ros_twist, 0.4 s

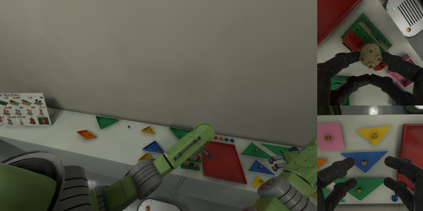R 416 -599 176, 1 0 -100, -1 100 0, 43, tips 19 -30 147, 18 29 146, -18 29 146, -18 -29 146. L 415 -140 147, 0 0 -100, -73 68 0, 25, tips 19 21 145, 18 -20 146, -18 -5 140, -18 5 140. Base. Camera 112 13 822, 71 13 -70, 18 -98 0

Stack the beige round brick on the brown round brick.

right_twist: {linear: {x: 0.000, y: 0.000, z: 0.000}, angular: {x: 0.00, y: 0.00, z: 0.00}}
right_gripper: {position: 0.043}
right_thumb: {thumb_x: 0.000, thumb_y: 0.000, thumb_z: 0.000}
right_index: {index_x: 0.000, index_y: 0.000, index_z: 0.000}
right_middle: {middle_x: 0.000, middle_y: 0.000, middle_z: 0.000}
right_ring: {ring_x: 0.000, ring_y: 0.000, ring_z: 0.000}
left_twist: {linear: {x: -0.002, y: 0.001, z: -0.013}, angular: {x: 0.00, y: 0.00, z: 0.00}}
left_gripper: {position: 0.010}
left_thumb: {thumb_x: 0.000, thumb_y: 0.000, thumb_z: 0.000}
left_index: {index_x: 0.000, index_y: 0.000, index_z: 0.000}
left_middle: {middle_x: 0.000, middle_y: 0.000, middle_z: 0.000}
left_ring: {ring_x: 0.000, ring_y: 0.000, ring_z: 0.000}
cmd_vel: {linear: {x: 0.000, y: 0.000}, angular: {z: 0.000}}
